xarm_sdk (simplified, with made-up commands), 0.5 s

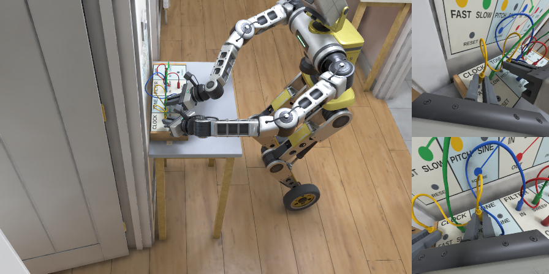R 667 31 86, 80 -34 -49, -39 -92 0, 10. L 692 133 87, 47 -73 -49, -84 -54 0, 10. Base. Camera 901 1209 1293, -21 -61 -76, -96 26 6
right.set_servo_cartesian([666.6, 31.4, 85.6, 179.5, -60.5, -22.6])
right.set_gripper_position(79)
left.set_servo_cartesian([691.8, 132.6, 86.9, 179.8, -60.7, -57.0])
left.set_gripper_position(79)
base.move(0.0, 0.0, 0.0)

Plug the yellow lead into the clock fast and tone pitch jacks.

right.set_servo_cartesian([666.5, 33.0, 78.1, 179.5, -60.5, -22.6])
right.set_gripper_position(1)
left.set_servo_cartesian([691.1, 134.7, 79.1, 179.8, -60.7, -57.0])
left.set_gripper_position(4)
